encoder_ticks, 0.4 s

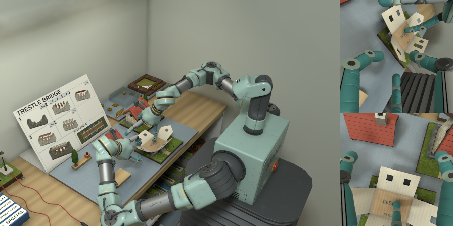R joints 95 30 -100 110 -141 84 -12, 567 -83 94, 48 12 -87, -21 -95 -25, 142, tips 0 -82 147, 71 41 147, -70 41 147. L joints 51 35 -42 101 -110 90 -73, 493 54 100, -2 -80 -60, -9 -60 80, 53, tips 0 35 146, 30 -17 147, -30 -17 147. Torso joints 294. Base. Camera -225 998 1134, 42 -71 -57, -84 -54 5
3129,2394,910,3300,442,3000,1914,142,0,-82,147,71,41,147,-70,41,147,2629,2445,1566,3195,799,3070,1217,53,0,35,146,30,-17,147,-30,-17,147,294,0,0,2048

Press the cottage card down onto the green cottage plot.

3095,2387,894,3305,396,2986,1949,142,0,-82,147,71,41,147,-74,42,146,2755,2471,1463,3145,780,3159,1014,53,0,35,146,30,-17,147,-30,-17,147,293,0,0,2048
